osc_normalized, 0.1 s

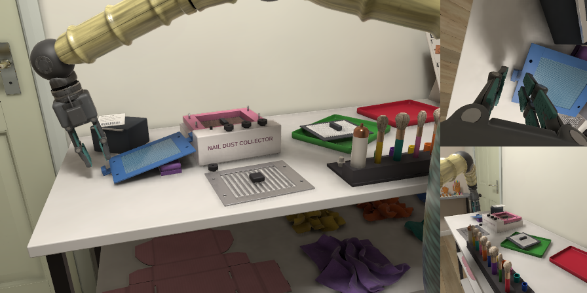R 867 211 58, -7 -21 -98, -34 -91 22, 33. Base. Camera 41 513 387, 71 -60 -37, -65 -76 -4

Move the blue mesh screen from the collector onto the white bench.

[0.000, -0.011, -0.039, 0.000, 0.000, 0.000, 0.57, 0.000, 0.000, 0.000]
